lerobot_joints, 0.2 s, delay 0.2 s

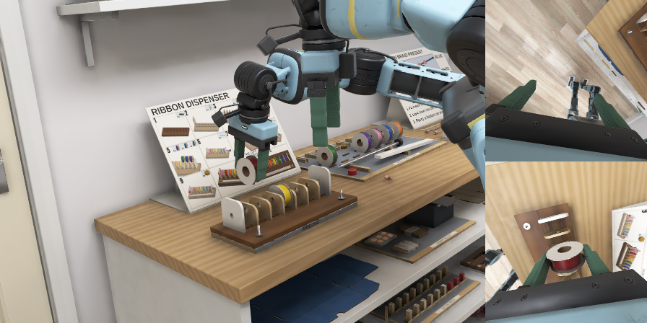R joints 140 6 -97 63 -85 92 -4, 632 -42 149, 17 -10 -98, 85 -49 20, 62. L joints 18 132 48 108 137 -98 45, 393 284 319, 0 0 -100, 0 -100 0, 110. Torso joints 304. Base. Camera 240 1131 523, 32 -91 -28, -95 -30 -8
{"right_j1.pos": 139.9, "right_j2.pos": 6.5, "right_j3.pos": -96.7, "right_j4.pos": 63.5, "right_j5.pos": -85.1, "right_j6.pos": 92.4, "right_j7.pos": -3.9, "right_grip.pos": 56, "left_j1.pos": 17.7, "left_j2.pos": 132.3, "left_j3.pos": 48.3, "left_j4.pos": 107.6, "left_j5.pos": 136.8, "left_j6.pos": -97.8, "left_j7.pos": 45.2, "left_grip.pos": 100, "t1.pos": 304.2, "forward.pos": 0.0, "left.pos": 0.0, "turn_left.pos": 0.0}

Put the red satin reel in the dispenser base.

{"right_j1.pos": 138.8, "right_j2.pos": 6.3, "right_j3.pos": -97.5, "right_j4.pos": 63.9, "right_j5.pos": -85.8, "right_j6.pos": 91.8, "right_j7.pos": -2.9, "right_grip.pos": 45, "left_j1.pos": 17.7, "left_j2.pos": 132.3, "left_j3.pos": 48.3, "left_j4.pos": 107.6, "left_j5.pos": 136.8, "left_j6.pos": -97.8, "left_j7.pos": 45.2, "left_grip.pos": 100, "t1.pos": 304.2, "forward.pos": 0.0, "left.pos": 0.0, "turn_left.pos": 0.0}
